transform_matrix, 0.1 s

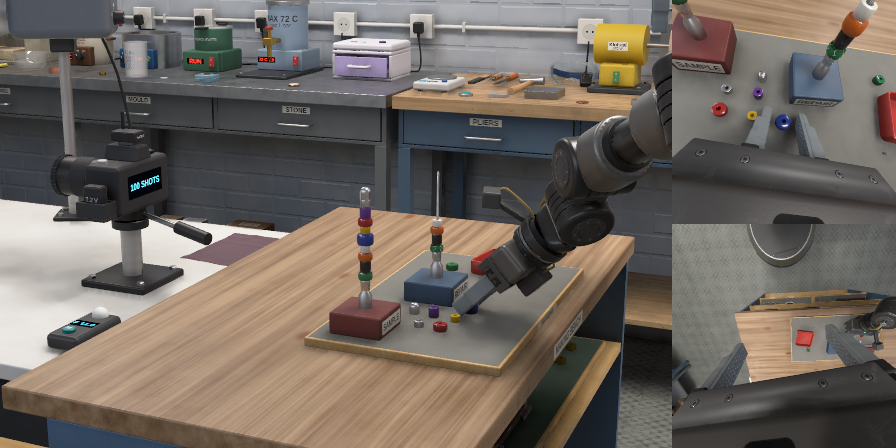R 450 -82 386, 0 0 -100, 0 100 0, 110. L 677 173 30, 67 -23 -71, -32 -95 0, 34. Camera 486 1609 517, 25 -94 -25, -97 -25 -1
right matrix: -1.000 0.000 0.000 0.450 0.000 1.000 0.000 -0.082 0.000 0.000 -1.000 0.386; gripper: 0.110
left matrix: 0.670 -0.324 0.668 0.677 -0.231 -0.946 -0.228 0.173 0.706 -0.002 -0.709 0.030; gripper: 0.034

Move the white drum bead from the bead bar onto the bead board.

left matrix: 0.669 -0.324 0.668 0.677 -0.231 -0.946 -0.228 0.173 0.706 -0.002 -0.708 0.041
